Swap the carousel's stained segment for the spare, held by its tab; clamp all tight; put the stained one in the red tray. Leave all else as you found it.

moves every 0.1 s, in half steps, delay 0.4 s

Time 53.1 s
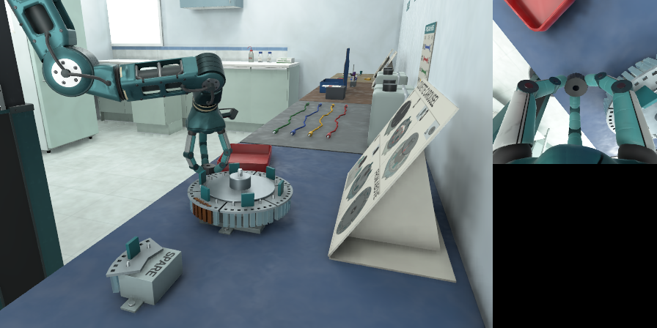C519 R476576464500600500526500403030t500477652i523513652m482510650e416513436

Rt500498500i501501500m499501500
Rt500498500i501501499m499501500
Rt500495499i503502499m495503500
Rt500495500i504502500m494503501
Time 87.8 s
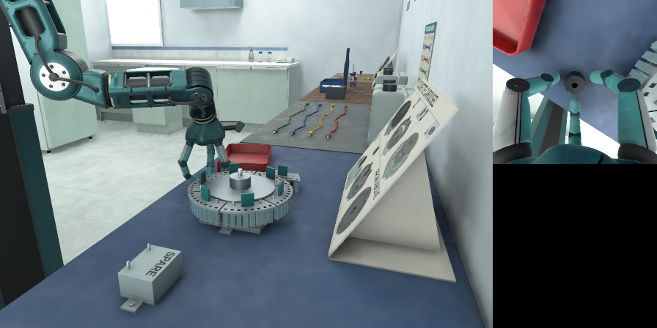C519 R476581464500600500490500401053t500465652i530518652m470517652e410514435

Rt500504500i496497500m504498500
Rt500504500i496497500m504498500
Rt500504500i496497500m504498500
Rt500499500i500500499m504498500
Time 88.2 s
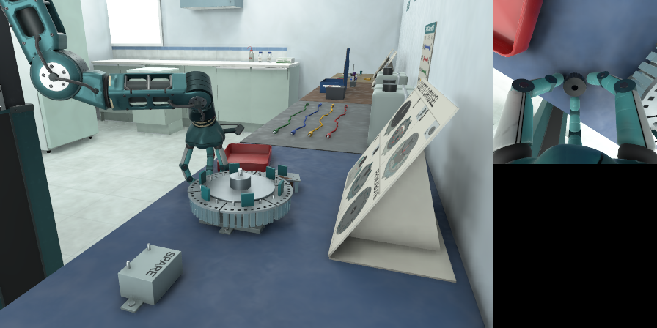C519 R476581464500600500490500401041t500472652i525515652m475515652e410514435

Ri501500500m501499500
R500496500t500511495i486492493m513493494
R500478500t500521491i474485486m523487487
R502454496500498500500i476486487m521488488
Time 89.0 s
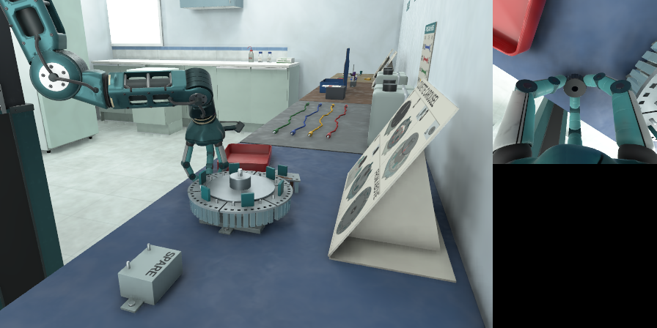C519 R476577464500600500490501400031t500476652i521512652m480511651e410514434

R542436425501490502500t500528485i465480476m532481477
R545446419499490503500
R546456411498490501500
R547468409498490501500t500523489i471484482m527485483
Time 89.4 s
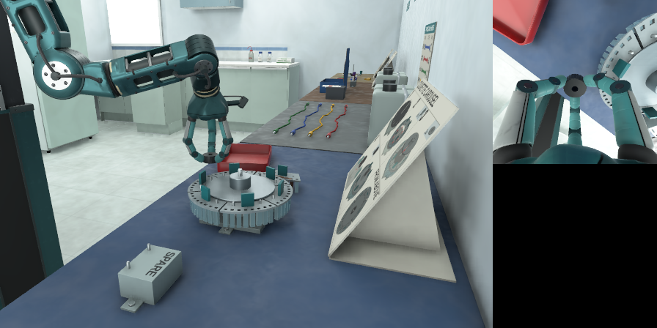C519 R481560455501600500496500400030t500476652i521512652m481511651e415513433

R547486409500492500500t500520491i474486486m523487487
R544504417500494500500m523487486
R530522444498496501500i474486485
R516532472498496501500t500523489i471484482m526485483
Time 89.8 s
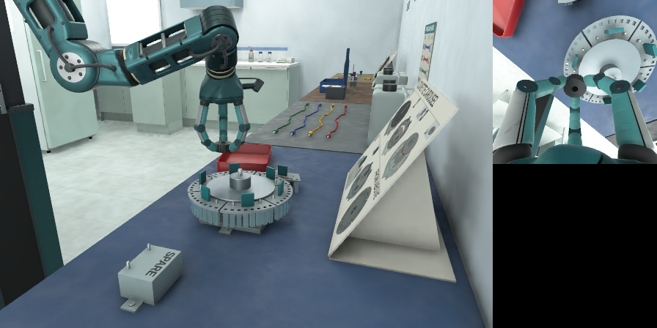C519 R490550437500600500503500400030t500476652i521512652m481511651e427508426

R505524493t500526486i468482478m529483480
R502508499499500498500t500520490i474486484m523487486
R498500501t500520491i474486485
Ri474486485
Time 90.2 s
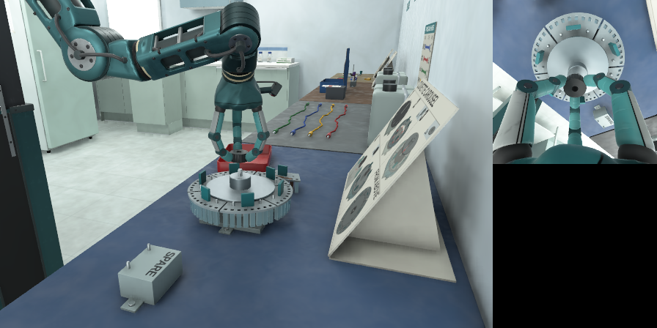C519 R497554424499600501507501400031t500476652i521512652m481511651e434504421

R499502498i474486485
R499508498
R496514498
R497516499
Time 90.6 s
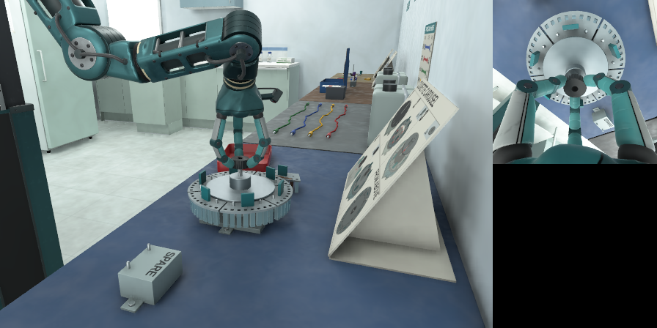C519 R497555424500600500507500400031t500476652i521512652m481511651e434504421

R497518499
Rt500523489i471484482m526485484
Rt500526487i467482479m529483481
R497504499t500528484i465481475m532482477
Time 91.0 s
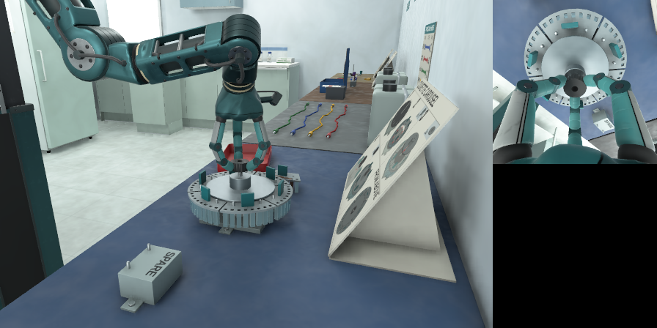C519 R497557424500600500507500400031t500476652i521512652m481511651e434504421

Ri465481475
R497504499498508501500i465481475
R497504499498542501500t500528485i465481475
R497504499500582500500i465481475
R496504500500604500500i465481475
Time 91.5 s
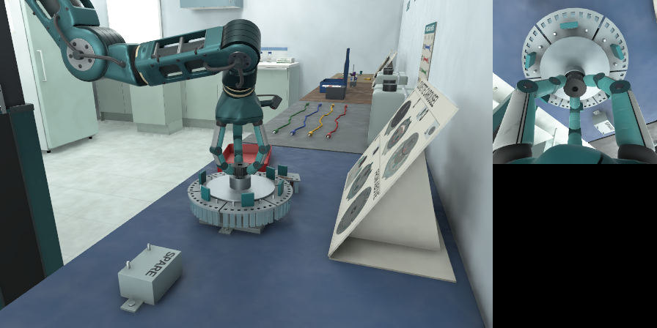C519 R497558424500600500507500400030t500477651i521512652m481511651e434504421

R496504500500610500500i465481475
R496504500500610500500i465481476
R496504500500610500500t500521490i472485484m525486485
R496504500498610501500t500508497i490495496m509495496
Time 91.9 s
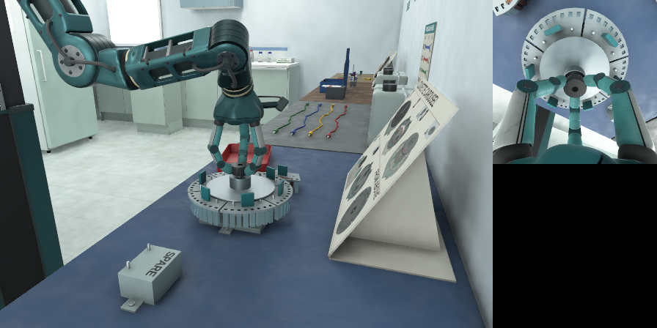C519 R497558424500600500461500408030t500477651i521512652m481511651e426508423

R496504500500602500500t500499500i501500500m499500500
R496504500500562500500t500499500
R496504500500514500500t500499500i501501500m499501500
R497504499498458501500t500499500i501501500m498501500
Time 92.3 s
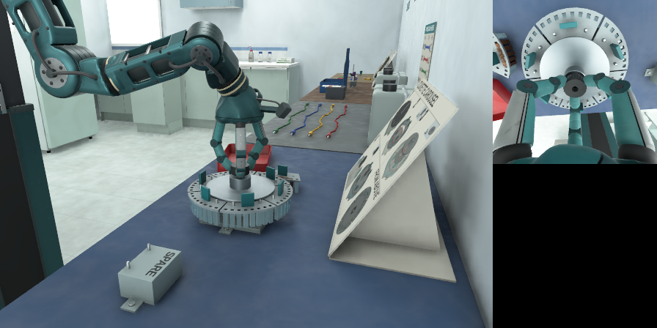C519 R497558424500600500408500462031t500476652i521512652m481511651e416512427

R497502499498416501500t500495500i505503500m494504500
R500500500500394500500t500494500i506503500m493504501
R502498499502390499500t500499500i498499500m501499501
R503496498502390499500t500499500i496498500m503499501
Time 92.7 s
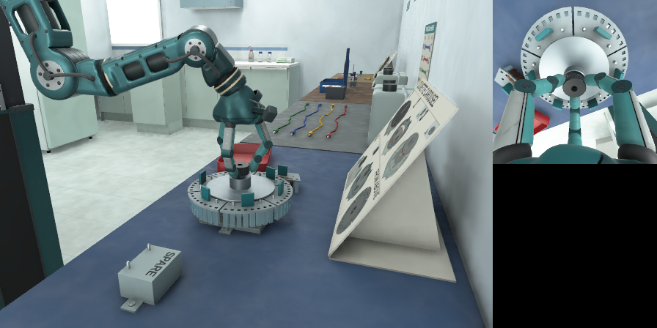C519 R496559424500600500403500476036t500472652i523513652m479512651e415513428

R503496498500390500500i496498500
R504498500501390502500t500499500i499500500m504497500
R503498501501398502500i501500500m504497500
R501498502501432502500m504497500
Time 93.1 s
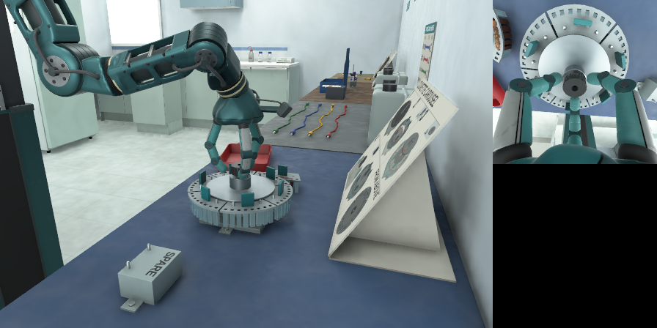C519 R496559424500600499446500416042t500469652i524514652m476514652e423510424

R500498500500466500500t500502500i496498499m503498499
R500498500500488500500t500512496i484491493m515491492
R500500500500500500500t500522491i472484484m527485483
R500500500500542500500t500527487i465480476m534480474
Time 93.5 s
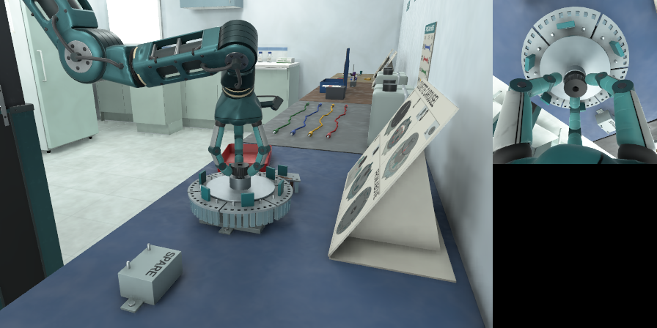C519 R497558424500600500511500401040t500468652i525514653m479512653e434504421

R501500502500586500500t500521489i465480476
R500498500500612500500
R500498500499616498500i467481477
R500498500499616498500
